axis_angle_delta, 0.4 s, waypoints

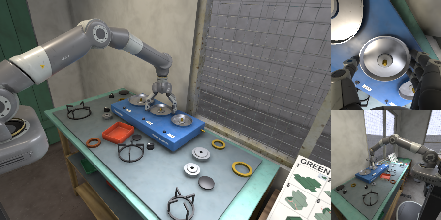R 775 100 966, 1 -1 -100, 79 -61 1, 140, tips 0 -85 175, 30 72 178, 0 78 179, -30 71 178. Base. Camera 125 -688 1515, 57 66 -48, 77 -63 5

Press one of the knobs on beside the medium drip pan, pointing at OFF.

position: 0.0 0.0 0.2; gripper: 15.2; thumb: 0.0 -0.6 0.0; index: 0.0 1.4 0.0; middle: 0.0 0.9 0.0; ring: 0.0 1.5 0.0
base: 0.0 0.0 0.0
